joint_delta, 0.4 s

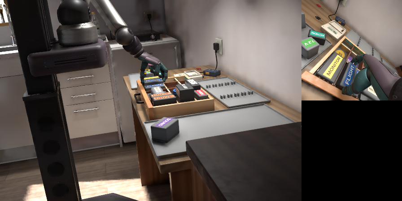R joints -81 60 -39 132 -2 -20 69, 362 181 837, -3 -1 -100, 100 -8 -3, 83, tips 15 -2 124, 24 96 125, 6 96 125, -10 43 56, -22 42 51. Torso joints 749. Base. Camera 68 -1181 1195, 19 93 -31, 97 -23 -10

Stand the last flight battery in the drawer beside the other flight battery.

R519509515488494500500505t500496500i500503500m500503500r500499500l501499501 B500500500
